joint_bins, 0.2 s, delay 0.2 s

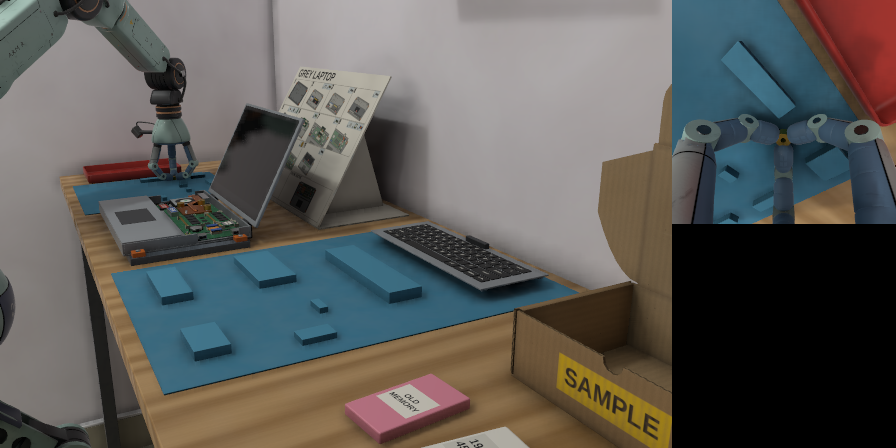R joints -43 42 76 -9 55 27, 422 407 2, 0 -1 -100, 94 34 0, 10, tips 0 -14 132, 11 6 132, -11 6 132. Torso joints 210. Base. Camera 99 -1183 345, 41 87 -28, 90 -43 -2

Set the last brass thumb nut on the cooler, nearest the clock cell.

134 112 148 128 123 125 0 128 128 128 128 128 128 128 128 128 128 128 128 128
